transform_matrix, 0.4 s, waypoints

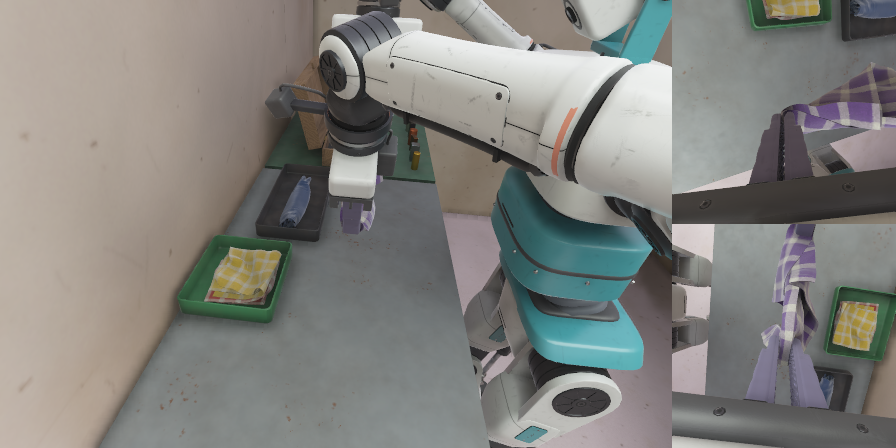R 416 9 384, 0 11 -99, 100 0 0, 13. L 423 176 307, 0 -34 -94, 1 -94 34, 3. Base. Camera 408 623 624, 7 -81 -58, -99 -12 4
right matrix: -0.002 1.000 -0.002 0.416 0.994 0.002 0.109 0.009 0.109 -0.002 -0.994 0.384; gripper: 0.013
left matrix: 1.000 0.010 0.001 0.423 0.009 -0.939 -0.345 0.176 -0.002 0.345 -0.939 0.307; gripper: 0.003
base: 0.000 0.000 0.000

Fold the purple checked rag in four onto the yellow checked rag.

right matrix: -0.002 1.000 -0.001 0.416 0.994 0.002 0.109 0.010 0.109 -0.001 -0.994 0.387; gripper: 0.006
left matrix: 0.966 0.258 -0.002 0.420 0.232 -0.870 -0.434 0.171 -0.114 0.419 -0.901 0.277; gripper: 0.015
base: 0.000 0.000 0.001
